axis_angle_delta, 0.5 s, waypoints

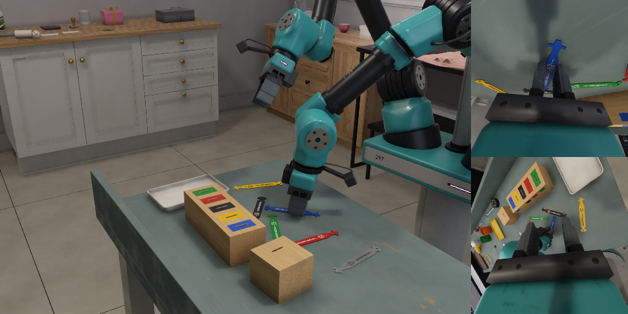R 683 -124 237, 62 8 -78, -40 -82 -40, 42. L 695 21 15, 10 -13 -99, 80 60 0, 17. Camera 1417 755 571, -55 -74 -39, -80 60 -1

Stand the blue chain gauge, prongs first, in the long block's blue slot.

right position: 0.0 0.0 0.0
left position: 0.2 1.1 7.5; rotation: -0.86 0.38 -0.33 18.8; gripper: 0.0
